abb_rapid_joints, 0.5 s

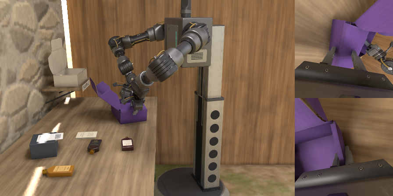R joints 78 16 -123 112 -57 -46 -4, 446 -134 25, 38 3 -93, 9 -100 0, 10. L joints 70 46 -112 118 -20 -11 -31, 399 111 88, 8 -68 -72, 9 -72 69, 50. Torso joints 820. Base. Camera 654 1682 617, -20 -94 -28, -98 22 -2
T_ROB_R: MoveAbsJ [77.7,16.1,-123.4,111.5,-57.4,-46.0,-3.8], vmax, fine, tool0;
T_ROB_R: g_MoveTo 9.7;
T_ROB_L: MoveAbsJ [70.0,45.8,-112.0,117.9,-20.3,-10.9,-30.6], vmax, fine, tool0;
T_ROB_L: g_MoveTo 50.5;
Set_torso [819.9];
Set_base [0.0,0.0,0.0];

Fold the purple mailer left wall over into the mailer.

T_ROB_R: MoveAbsJ [76.3,15.5,-124.0,110.7,-56.9,-49.9,-3.6], vmax, fine, tool0;
T_ROB_R: g_MoveTo 8.9;
T_ROB_L: MoveAbsJ [84.7,6.3,-120.9,116.3,-68.2,-32.3,26.0], vmax, fine, tool0;
T_ROB_L: g_MoveTo 40.9;
Set_torso [818.4];
